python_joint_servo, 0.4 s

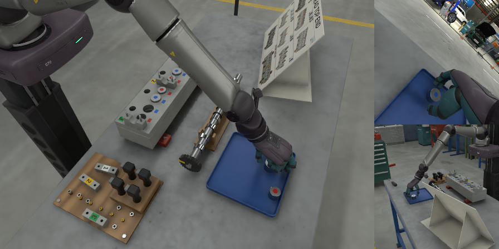R joints -8 80 -4 55 8 8 -3, 764 85 892, 0 0 -100, 100 7 0, 48, tips 15 15 124, 24 78 126, 7 78 125, -10 40 66, -22 39 59. Torso joints 876. Base. Camera 764 -381 1568, -32 56 -76, 89 45 -5
arm.servo_j([-0.134, 1.405, -0.063, 0.953, 0.136, 0.139, -0.056])
arm.gripper.move(0.048)
arm.move_thumb(0.015, 0.015, 0.124)
arm.move_index(0.024, 0.078, 0.126)
arm.move_middle(0.007, 0.078, 0.125)
arm.move_ring(-0.010, 0.040, 0.066)
arm.move_little(-0.022, 0.039, 0.059)
torso.move(0.876)
base.move(0.000, 0.000, 0.000)

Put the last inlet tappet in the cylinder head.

arm.gripper.move(0.036)
arm.move_thumb(0.015, 0.022, 0.124)
arm.move_index(0.024, 0.071, 0.126)
arm.move_middle(0.007, 0.072, 0.125)
arm.move_ring(-0.010, 0.040, 0.065)
arm.move_little(-0.021, 0.039, 0.059)
